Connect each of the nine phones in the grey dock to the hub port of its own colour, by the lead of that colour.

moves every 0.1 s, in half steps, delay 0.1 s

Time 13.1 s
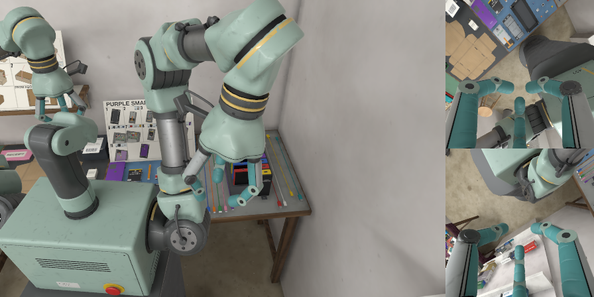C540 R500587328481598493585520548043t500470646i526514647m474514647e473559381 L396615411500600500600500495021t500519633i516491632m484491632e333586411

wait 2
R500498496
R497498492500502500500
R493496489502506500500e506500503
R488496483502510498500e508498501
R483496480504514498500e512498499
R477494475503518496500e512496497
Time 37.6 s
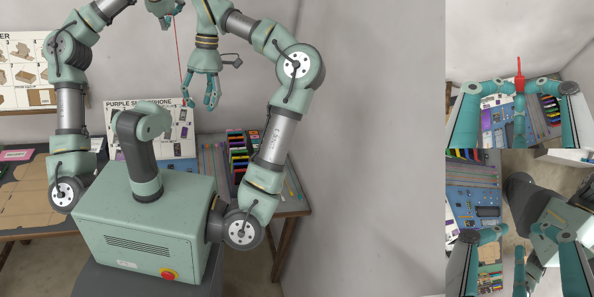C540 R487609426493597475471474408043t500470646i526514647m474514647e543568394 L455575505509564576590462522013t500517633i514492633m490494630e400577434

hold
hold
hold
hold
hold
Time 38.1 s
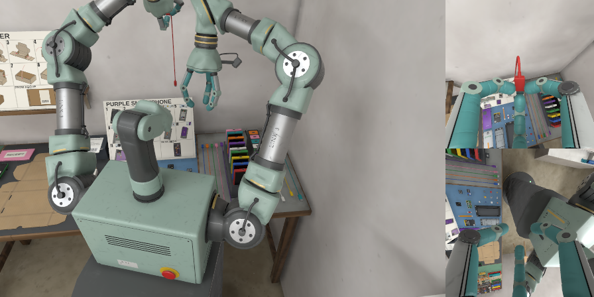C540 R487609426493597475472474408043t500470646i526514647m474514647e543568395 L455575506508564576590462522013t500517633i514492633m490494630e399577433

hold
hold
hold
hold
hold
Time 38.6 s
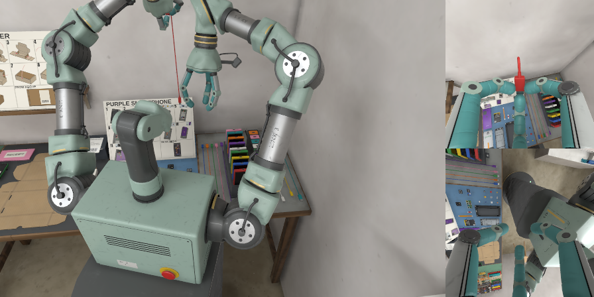C540 R487609426493597475472474408043t500470646i526514647m474514647e543568395 L455575505508564576590462522013t500517633i514492633m490494630e399577433

hold
R509508505500506500500 L508502487498504500500
R518522516498512502500 L519508473496508502500
R539546537495526505500 L538522451490516503500
R559566555491538507500 L558532430487522506500
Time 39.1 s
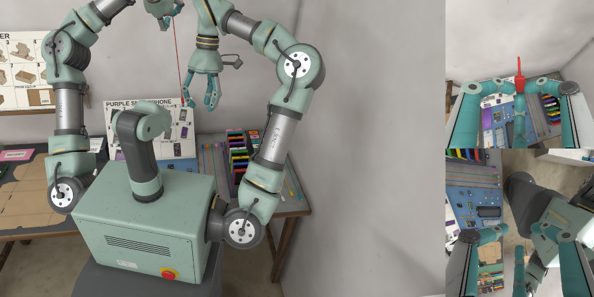C540 R488611428491596475469474409043t500470646i526514647m474514647e544568395 L456576504510565575590462521013t500517633i514492633m490494630e399577433

R575584571489548509500 L574542412481528506500
R583594580489554509500 L585546403479530509500
R587598582489556509500 L586548398479532509500
R585600582489556509500 L586550395479532509500
R585600582489558509500 L584550395479534509500
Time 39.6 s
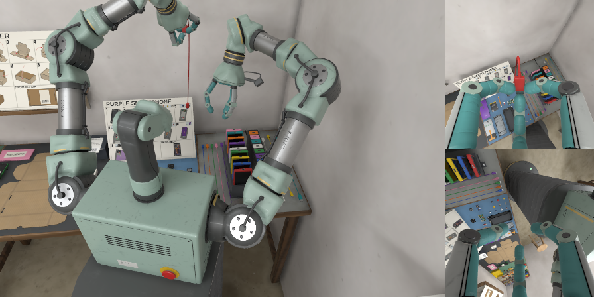C540 R502627442477594473444465425043t500470646i526514647m474514647e557580402 L471584487519574564595469508013t500517633i514492633m490494630e401577433

R583600582489558509500 L584550395477534509500
R583600584489558509500 L582550397477534507500
R583600582489556509500e540574529 L580548401479532507500
R581600583489556509500 L570542415481528506500
R570594578489552507500 L556532430485522506500
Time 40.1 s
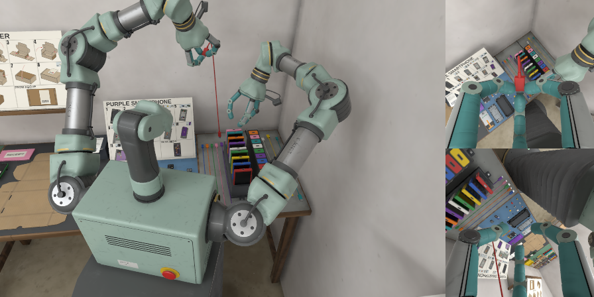C540 R518647459461589477423455454043t500470646i526514647m474514647e569595407 L488595467527584548596474491013t500517633i514492633m490494630e409577434

R543582569491544505500 L534520453490516503500
R509568557495532505500
R470552546 L502502488
R442538536500510500500
R429530529
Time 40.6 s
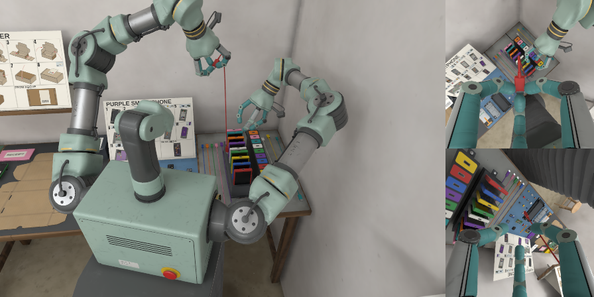C540 R523661472453586483417450477043t500470646i526514647m474514647e571606413 L494599460529587541596475484013t500517633i514492633m490494630e414578435

R432522523
R450516516
R467508510
R482504502
hold
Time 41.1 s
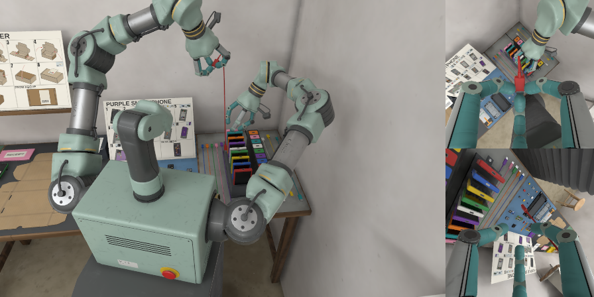C540 R513666476453587484416450478043t500470646i526514647m474514647e565608419 L494599460529587541596475484013t500517633i514492633m490494630e414578435

hold
hold
hold
hold
hold
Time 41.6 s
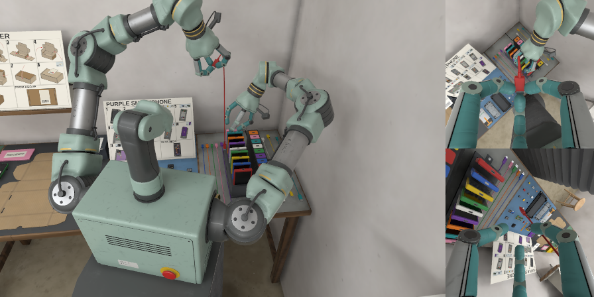C540 R513666476453587484416450478043t500470646i526514647m474514647e565609419 L494599460529587541596475484013t500517633i514492633m490494630e414578435

L494498499e503510510
R496496499
hold
hold
hold
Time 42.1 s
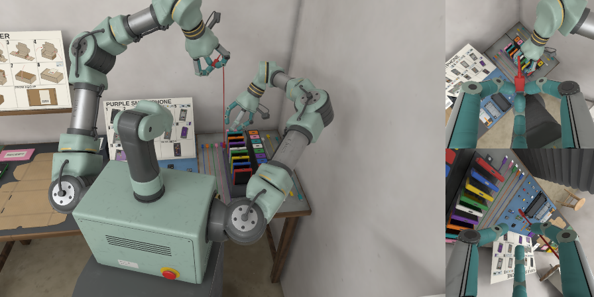C540 R512666476453587484416450478043t500470646i526514647m474514647e565609419 L494599460529587541596475484013t500517633i514492633m490494630e414579436

hold
R498498496
hold
hold
hold
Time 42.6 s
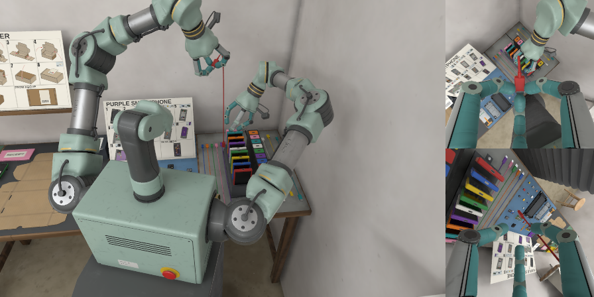C540 R512666476453587484416450478043t500470646i526514647m474514647e565609419 L494599460529587541596475484013t500517633i514492633m490494630e414579436

hold
hold
hold
hold
hold
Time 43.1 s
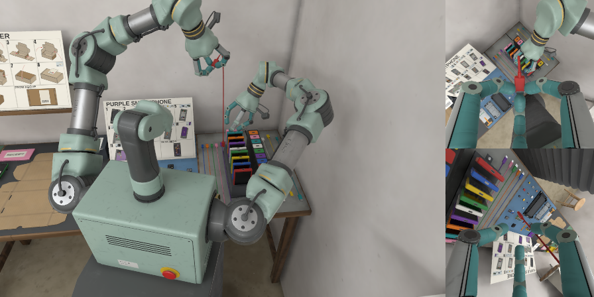C540 R512666476453587484416450478043t500470646i526514647m474514647e565609419 L494599460529587541596475484013t500517633i514492633m490494630e414579436

hold
hold
hold
hold
hold
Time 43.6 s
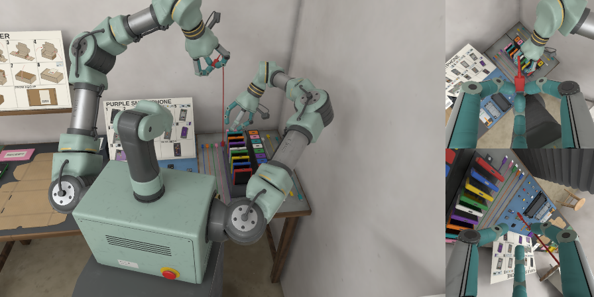C540 R512666476453587484416450478043t500470646i526514647m474514647e565609419 L494599460529587541596475484013t500517633i514492633m490494630e414579436

hold
R496498499500492500500i499500500m501500500
R492500499500480500500t500508498i489494496m511494496
R484504500500462500500t500503500i498499500m502499500
R478508503500444500500t500509498i489494496m511494496
R472510503500430500500t500498501i503502502m497502502
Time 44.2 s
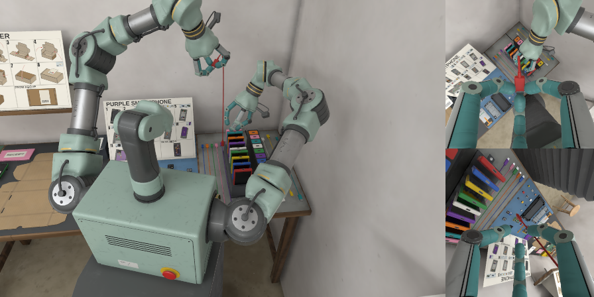C540 R512666476455587479419450468032t500475646i520512645m480512645e562609421 L494599460529587541596475484013t500517633i514492633m490494630e414579436

R468510504500422500500
R466508504500420500500
R468508502500424500500i503502501m497502501
R472508500500438500500
R480504499500454500500
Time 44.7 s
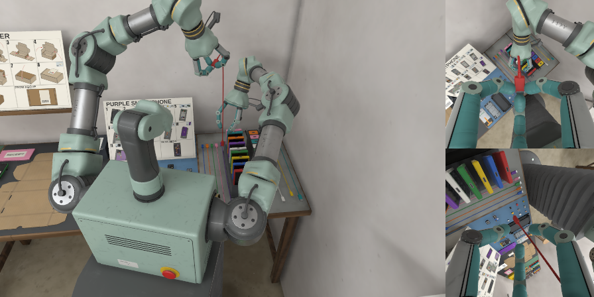C540 R507669478471587459444450434037t500473646i523513647m477513647e544612432 L494599461529587541596475484013t500517633i514492633m490494630e414579436

R487502496500472500500
hold
hold
hold
hold
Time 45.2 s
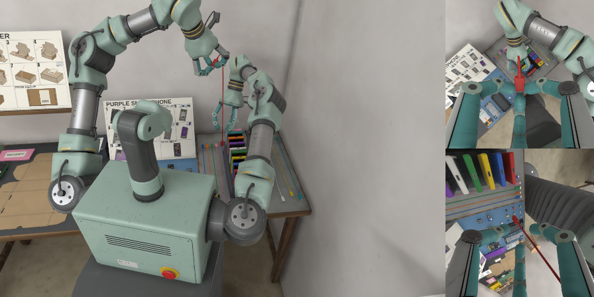C540 R505669478478587455456450425038t500473646i523514647m477514647e535614435 L494599460529587541596475484013t500517633i514492633m490494630e414579436

hold
hold
hold
R499500494
R501500492
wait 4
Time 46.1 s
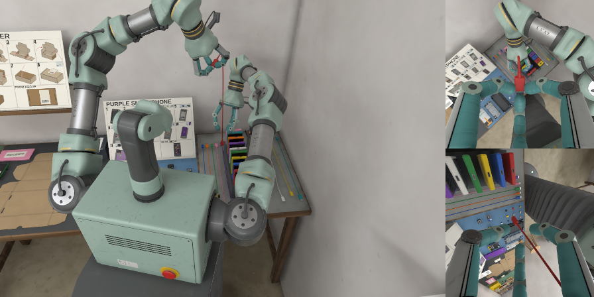C540 R505669477478587455456450425038t500473646i523514647m477514647e535614435 L494599460529587541596475484013t500517633i514492633m490494630e414579436

R495508491t500504500i495497500m505497500
R492520485
R487538475t500504501
R482550470t500504501i495497500m505497500
R482548472502498502500t500505500
